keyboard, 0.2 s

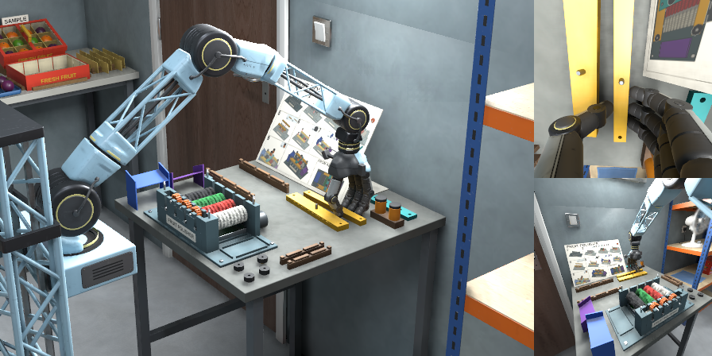R 224 1080 2264, 0 100 -1, 80 1 59, 23, tips 0 -28 176, 30 18 178, 0 18 178, -30 19 178. Base. Camera 1104, 0 40 92, 100 0 0

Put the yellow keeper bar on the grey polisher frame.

> x4 index 0 -3 0 middle 0 -3 0 ring 0 4 0
